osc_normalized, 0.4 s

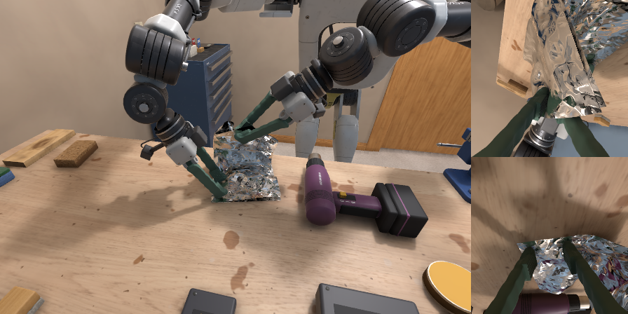R 655 -351 21, -14 47 -87, -96 -29 0, 40. L 613 -303 139, 7 -75 -66, 90 33 -28, 2. Camera 1065 -214 391, -81 -19 -56, -22 98 -1

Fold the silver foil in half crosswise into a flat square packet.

[-0.085, -0.026, 0.001, 0.000, 0.000, 0.000, 0.35, 0.000, 0.000, 0.000, 0.000, 0.000, 0.000, 0.99]
